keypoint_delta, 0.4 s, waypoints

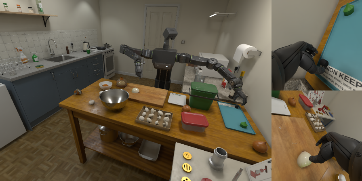R 56 499 1282, 0 100 0, 16 0 -99, 26, tips 13 13 105, 12 65 105, 5 36 62, -9 34 55, -18 32 50. L 986 630 1041, -1 100 0, -56 0 83, 52, tips 13 -7 104, 17 -72 106, 3 -71 105, -11 -72 102, -23 -74 92. Base. Camera 693, 2 46 89, 100 -3 0

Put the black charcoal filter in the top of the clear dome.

R500500500500500496498500505t500500500i500500500m500500500r500500499l501501499 L500502500498500503504500495t500500500i500500500m500500500r500500500 B500500500
